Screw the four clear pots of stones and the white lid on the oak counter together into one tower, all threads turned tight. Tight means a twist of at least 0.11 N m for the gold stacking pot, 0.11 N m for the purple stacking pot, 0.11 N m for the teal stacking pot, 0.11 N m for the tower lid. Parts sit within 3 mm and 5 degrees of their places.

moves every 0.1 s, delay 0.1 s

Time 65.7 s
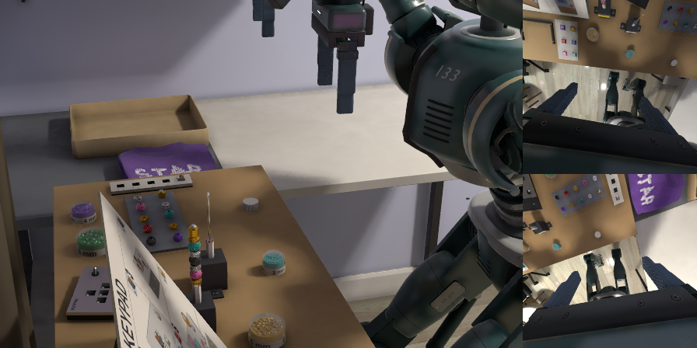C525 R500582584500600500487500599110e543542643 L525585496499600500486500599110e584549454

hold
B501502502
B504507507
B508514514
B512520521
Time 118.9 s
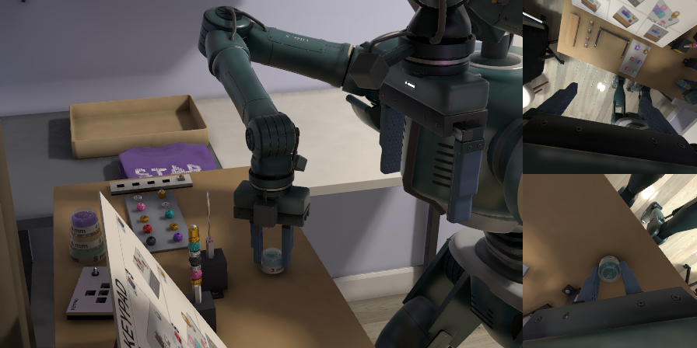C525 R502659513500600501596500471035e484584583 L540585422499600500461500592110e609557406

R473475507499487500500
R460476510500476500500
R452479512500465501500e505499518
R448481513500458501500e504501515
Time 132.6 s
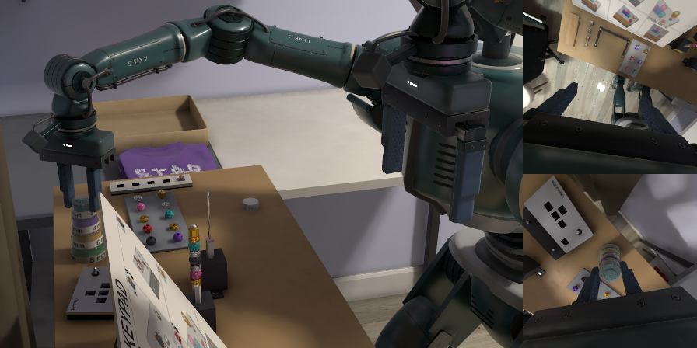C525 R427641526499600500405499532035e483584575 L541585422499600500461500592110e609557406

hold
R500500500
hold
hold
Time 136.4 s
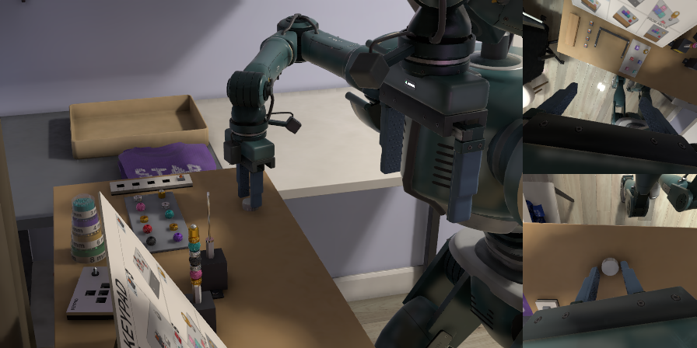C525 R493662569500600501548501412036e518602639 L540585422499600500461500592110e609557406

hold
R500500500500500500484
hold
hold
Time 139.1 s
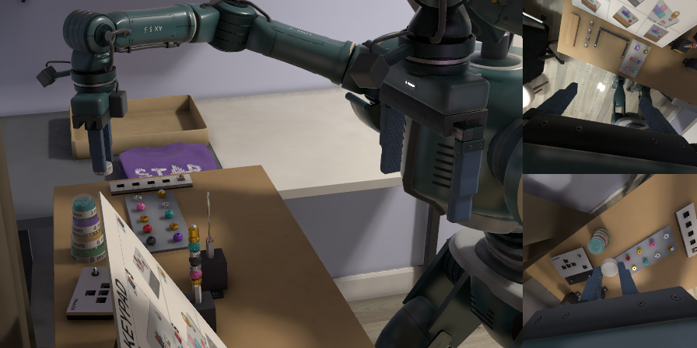C525 R431625529501600499494501600028e484582580 L540585422499600500461500592110e609557406

R478505488500478501500
R488506495500488501500
R496505499
hold
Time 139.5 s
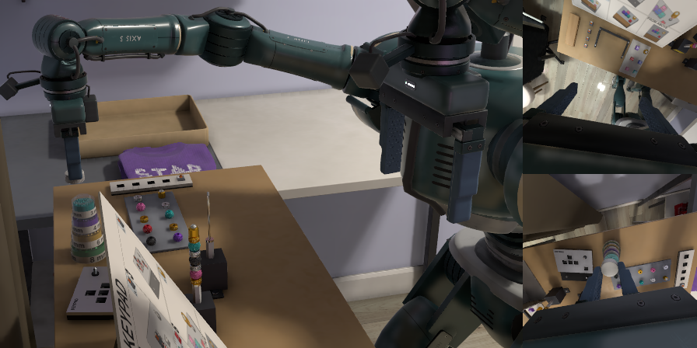C525 R425627525501600499472501596028e483584571 L540585422499600500461500592110e609557406

hold
hold
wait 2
R501503501
R503507502501500500500
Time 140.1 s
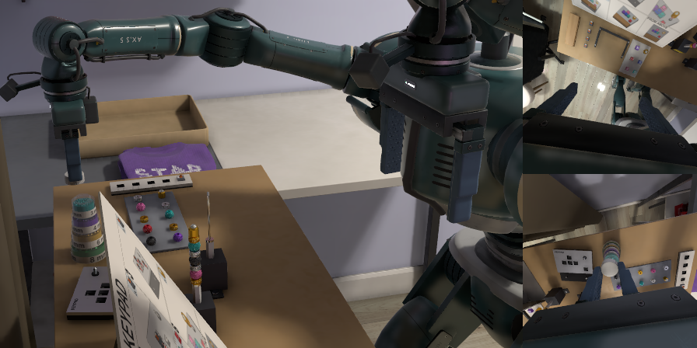C525 R425627526500600499473501596028e483584572 L540585422499600500461500592110e609557406

R504511503
R504514503
R503514502
R501512500
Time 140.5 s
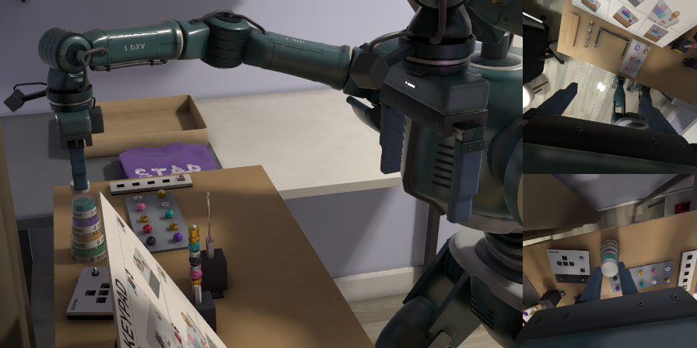C525 R427632527500600500473500596028e483586575 L540585422499600500461500592110e609557406

R500510500
R500508500
R501507500500500500500
R501509500500502500500
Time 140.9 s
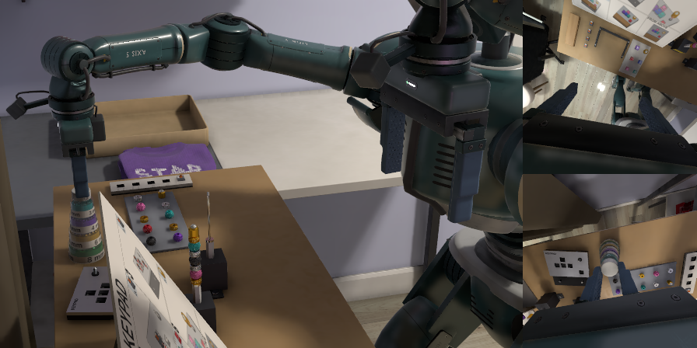C525 R427635527499600500473500596028e482587576 L541585422499600500461500592110e609557406

R500509500500512499500
R500509501500525498500
R501508501500539498500
R502508501500549499500e500497501
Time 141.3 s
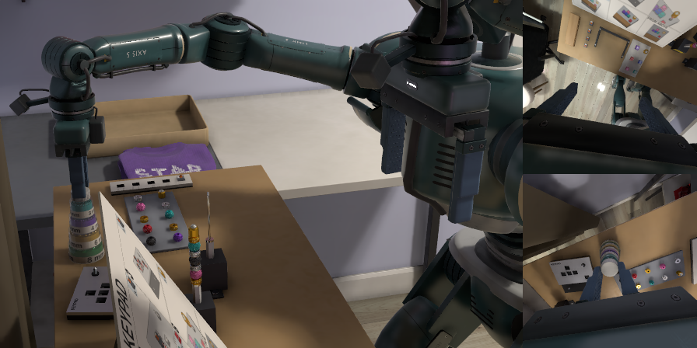C525 R426635526499600500507500600028e482587576 L541585422499600500461500592110e609557406

R502508502500555498500
R501508502500556498500
R501508502501556498500
R501508502501556498500
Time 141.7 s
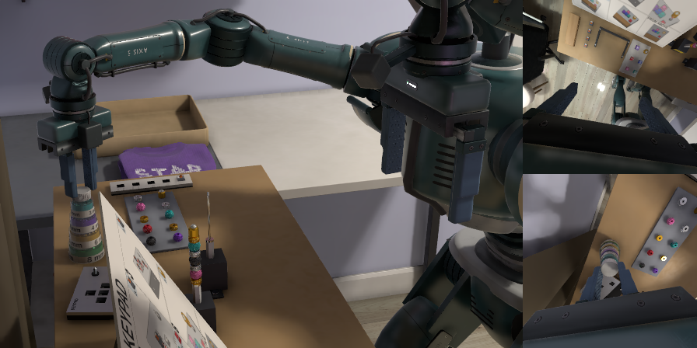C525 R427635526498600499571502571028e483586577 L541585422499600500461500592110e609557406

R502508502500555498500
R502508502500555498500
R502508502500556498500
R502508501501556497500e501498497
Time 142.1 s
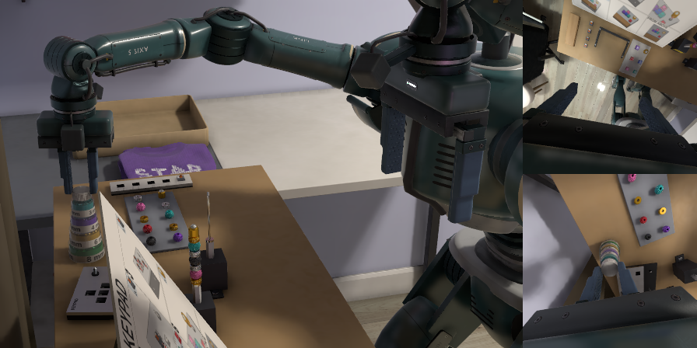C525 R427635527498600499600502497028e483585577 L541585422499600500461500592110e609557406

R502508501501556497500e501497496
R502508500500555498500e501498499
R502508501500556498500e500499499
R502508501500556498500e500499499
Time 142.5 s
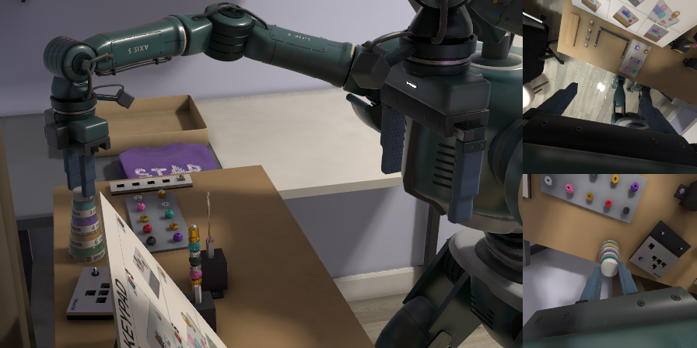C525 R427635527498600500565501424028e483583576 L541585422499600500461500592110e609557406

R502508500500556498500e500500499
R502508500500555498500e500499498
R502508500500555498500
R501508500500556498500
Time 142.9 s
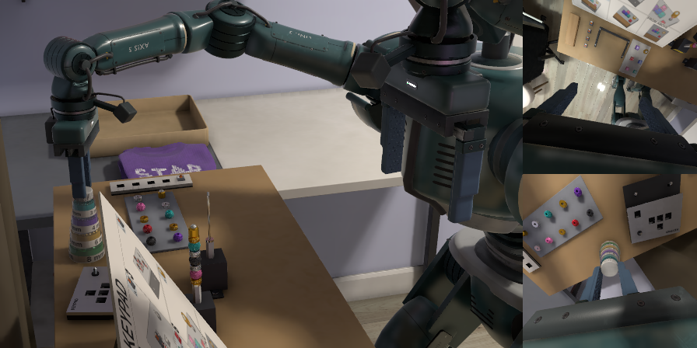C525 R427635527499600499479499402028e484581576 L541585422499600500461500592110e609557406

R501508500500556498500
R501508500501556498500
R501508500501556498500
R501508500500556498500
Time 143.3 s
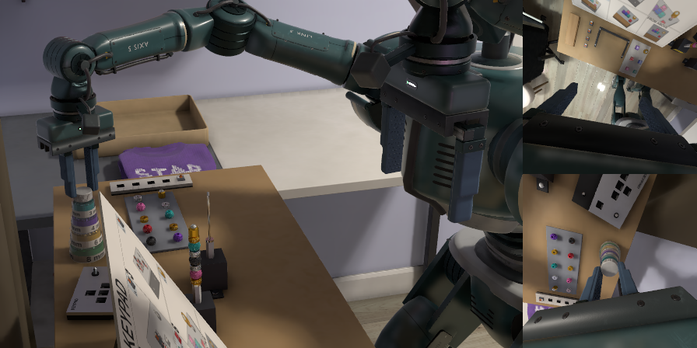C525 R427635527499600500414499450028e484580575 L541585422499600500461500592110e609557406

R501508500500555499500
R501507499500553498500e502495495
R501507499500544498500
R501507499500531499500
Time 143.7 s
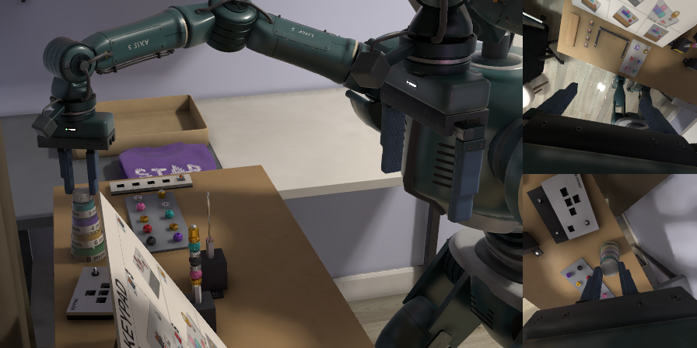C525 R427635527499600500401499516028e485578574 L541585422499600500461500592110e609557406

R500507499500517499500
R500507499
hold
hold
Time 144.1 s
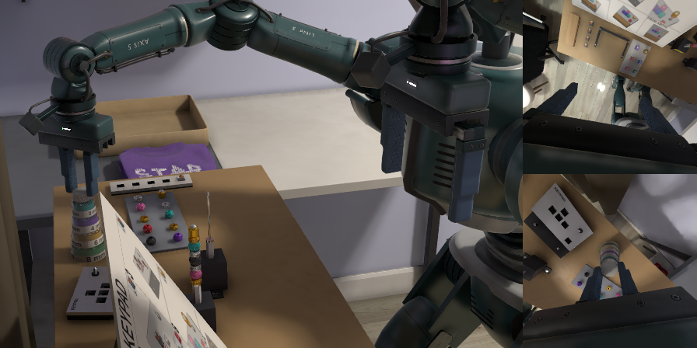C525 R427635527499600500407499537028e485577574 L541585422499600500461500592110e609557406

R500504499
R500501499501500499517
hold
R501499499
hold
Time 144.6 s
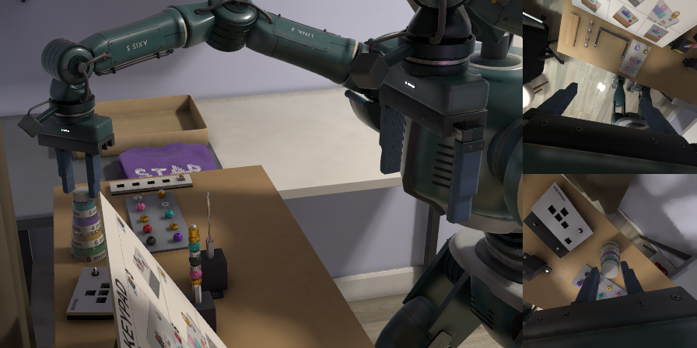C525 R427636526500600501407499537045e485577573 L540585422500600500461500592110e609557406

R500499500499499500500
R499499500499492500500
R500499500500483500500
R500499500501471500500
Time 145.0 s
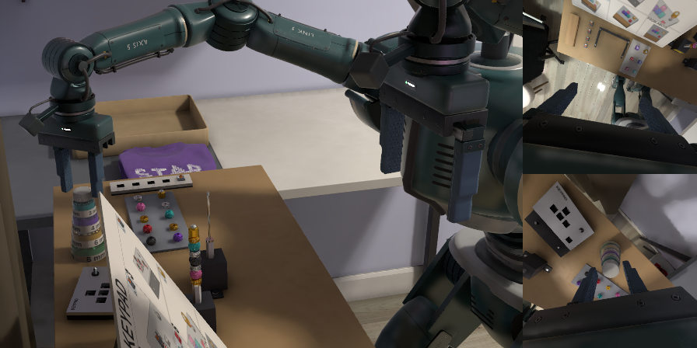C525 R427635527500600500404500529045e485577573 L540585422499600500461500592110e609557406

R500499499500461500500
R500500500500453500500
R501501500500449500500
R501501500500449500500
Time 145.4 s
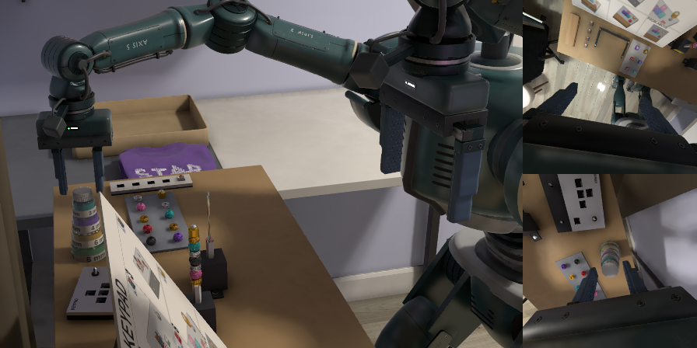C525 R427635527500600500405500468045e485579574 L540585422499600500461500592110e609557406

R500500500500448501500
R500500501500447501500
R500500501500447500500
R501500500501448500500
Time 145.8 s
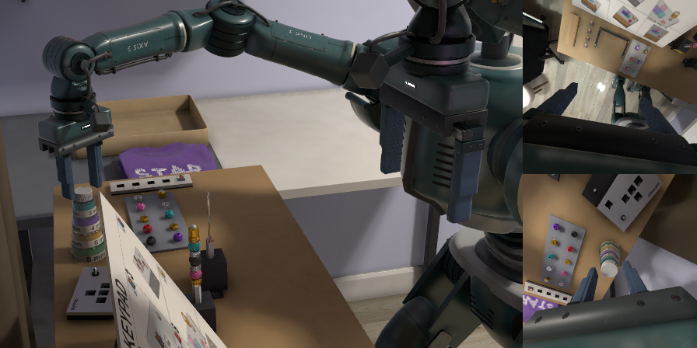C525 R427635527500600500456500410045e484581576 L540585422499600500461500592110e609557406

R500500500501448500500e500501499
R500500500500448500500
R500500500500448500500
R500500501500447500500
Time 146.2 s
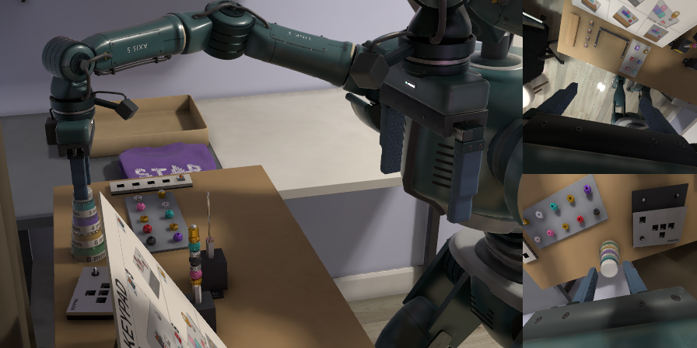C525 R427635527500600500532500405045e484582576 L540585422499600500461500592110e609557406

R500500501500448500500
R499500500500448500500
R499500500500448500500
R500501500500447500500
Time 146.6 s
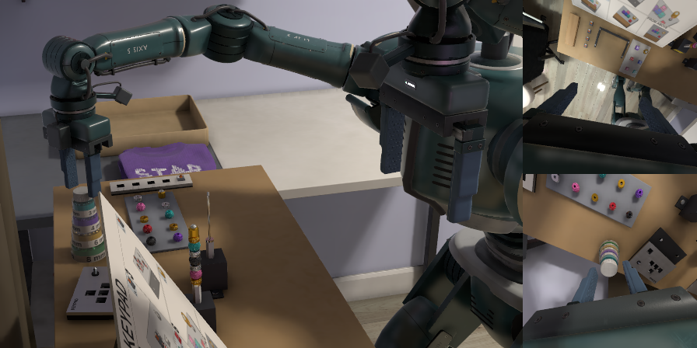C525 R427635527500600501589500455045e483584576 L540585422499600500461500592110e609557406

R500501500500447500500e500500500
R499500500500448500500
R499499500500450501500
R500500500500455500500
